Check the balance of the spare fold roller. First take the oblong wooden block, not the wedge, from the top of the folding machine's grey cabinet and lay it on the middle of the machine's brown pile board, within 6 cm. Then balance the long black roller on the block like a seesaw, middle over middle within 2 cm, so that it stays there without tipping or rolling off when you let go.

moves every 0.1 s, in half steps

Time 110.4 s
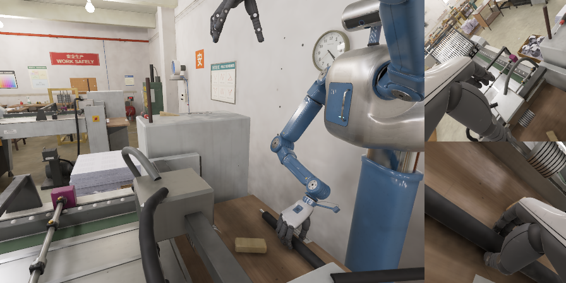C516 R593686474500600500408500461036t521538676i530596677m505597678r482599673l461596655e607604598 L520465473500600500600500506136t521516675i530352677m506351678r482350673l460353646e593446378

R501502503t504538487i499480495m501489497l500497499
Rr500494499
R501500503l500498500
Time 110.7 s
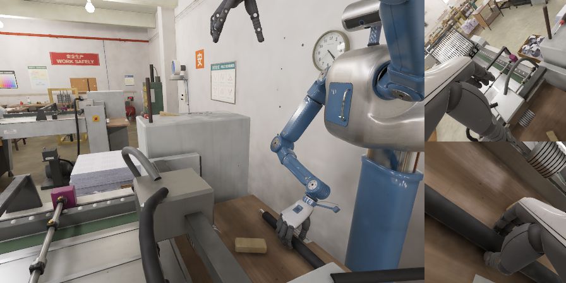C516 R593686474500600500408500461036t521539676i529596677m506596678r482598673l461595655e607604598 L520465473500600500600500506136t521516675i530352677m506351678r482350673l460353646e593446378

R501494503
R501486503
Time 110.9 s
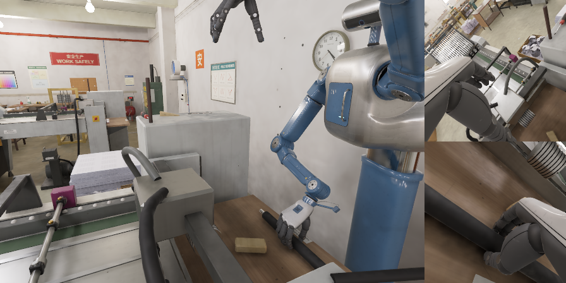C516 R593686474500600500408500461036t522539676i529596678m506596678r482598673l461595655e607604598 L520466473500600500600500506136t521516675i530352677m506351678r482350673l460353646e593446378

R501474503501502498500
R499460502
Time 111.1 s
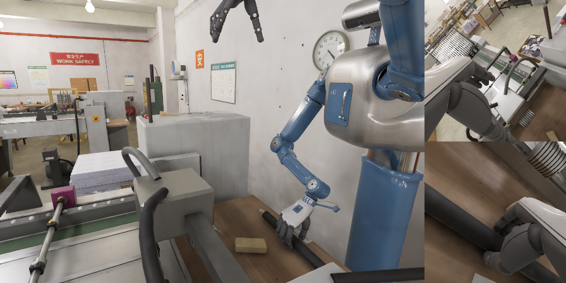C516 R594685474500600501408501461036t522539676i530597678m506597678r482598673l461595655e607604598 L520466473500600500600500506136t521516675i530352677m506351678r482350673l460353646e593446378

R494440500e479488499
R483422494500504500500e473484493
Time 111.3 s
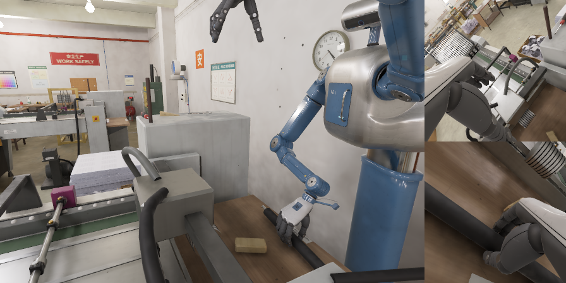C516 R593683475501600501408501461036t523539676i529597678m506597679r482598673l461594655e606604599 L520466473500600500600500506136t521516675i530352677m506351678r482350673l460353646e593446378

R461404491500510500500e468484487
R438412490499516502500e470486482
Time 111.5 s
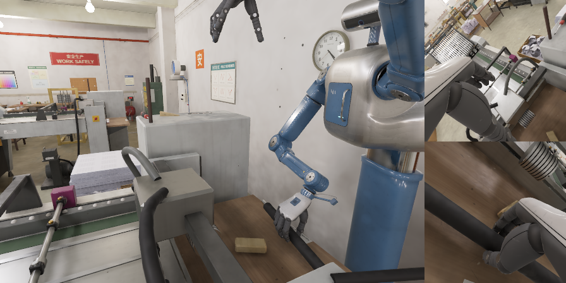C516 R589674475501600502406502465036t524539676i529598679m506597678r482597673l461594655e604603598 L520465473500600500600500506136t521516675i530352677m506351678r482350673l460353646e593446378

R419432490497520501500e469486479
R410456491497522501500e470486475
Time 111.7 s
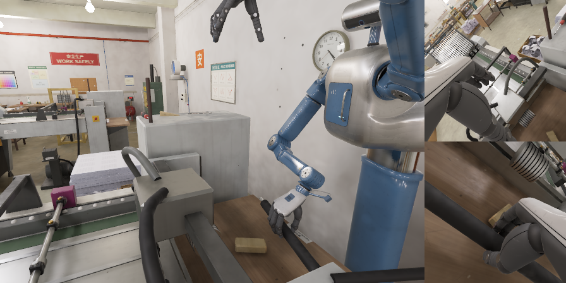C516 R580670474501600501404502472036t524540676i529598679m506597679r482597673l461594655e601602596 L520465473500600500600500506136t521516675i530352677m506351678r482350673l460353646e593446378

R410466493497524501500e471488474
R411470494499522502500e472488470
